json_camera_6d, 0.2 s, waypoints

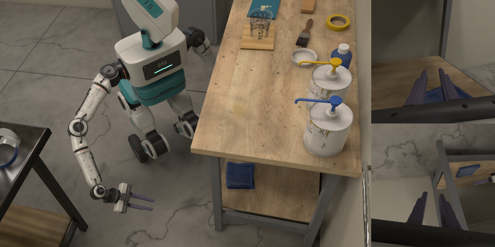R -163 383 1780, 87 30 39, 15 -92 37, 30. L 329 183 2108, 76 57 -30, -62 50 -60, 30. Camera 2144, -10 -63 -77
{"right": {"position": [-0.163, 0.383, 1.780], "rotation": [-0.470, 0.261, 0.843, 0.151, -0.917, 0.368], "gripper": 0.030}, "left": {"position": [0.329, 0.183, 2.108], "rotation": [0.193, -0.646, -0.739, -0.620, 0.504, -0.602], "gripper": 0.030}}

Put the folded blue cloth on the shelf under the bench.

{"right": {"position": [-0.163, 0.383, 1.780], "rotation": [-0.470, 0.261, 0.843, 0.151, -0.917, 0.368], "gripper": 0.030}, "left": {"position": [0.303, 0.186, 2.094], "rotation": [0.248, -0.629, -0.737, -0.553, 0.533, -0.641], "gripper": 0.030}}
